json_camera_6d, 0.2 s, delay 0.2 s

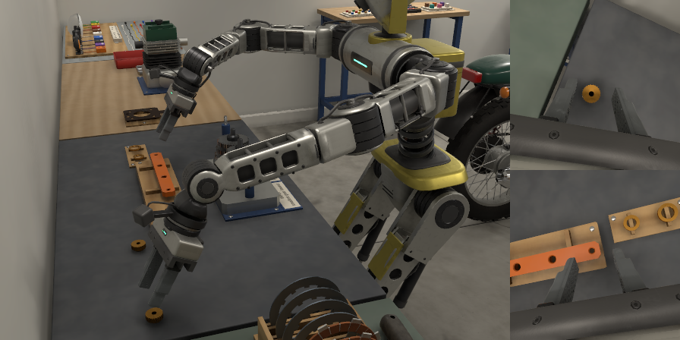R -245 -100 1506, -47 85 24, -28 -40 87, 47. L -175 203 958, -44 88 16, -45 -37 81, 48. Base. Camera 648, -1 -91 -42
{"right": {"position": [-0.245, -0.100, 1.506], "rotation": [-0.838, -0.343, -0.424, -0.280, -0.396, 0.874], "gripper": 0.047}, "left": {"position": [-0.175, 0.203, 0.958], "rotation": [-0.781, -0.283, -0.556, -0.446, -0.371, 0.815], "gripper": 0.048}, "base": [0.000, 0.000, 0.000]}

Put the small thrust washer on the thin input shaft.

{"right": {"position": [-0.313, -0.089, 1.561], "rotation": [-0.837, -0.346, -0.424, -0.280, -0.396, 0.875], "gripper": 0.047}, "left": {"position": [-0.175, 0.203, 0.958], "rotation": [-0.781, -0.283, -0.556, -0.446, -0.371, 0.815], "gripper": 0.048}, "base": [0.000, 0.000, 0.000]}
